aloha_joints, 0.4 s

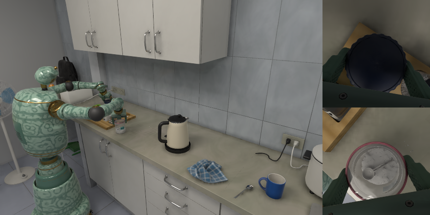R joints 128 77 -124 114 -98 71 -42, 470 -337 86, 22 32 -92, 81 -58 0, 85. L joints 102 14 -94 67 -141 97 47, 672 105 99, 41 14 -90, 34 -94 1, 85. Torso joints 279. Base. Camera -428 -1645 818, 68 64 -37, 68 -74 -3
[1.782, 0.245, -1.637, 1.178, -2.457, 1.686, 0.818, 0.78, 2.240, 1.347, -2.163, 1.988, -1.709, 1.248, -0.740, 0.77, 0.279, 0.000, 0.000, 0.000]

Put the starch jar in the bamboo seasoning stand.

[1.784, 0.246, -1.638, 1.181, -2.457, 1.687, 0.819, 0.69, 2.266, 1.350, -2.144, 1.988, -1.703, 1.296, -0.752, 0.68, 0.279, 0.000, 0.000, 0.000]
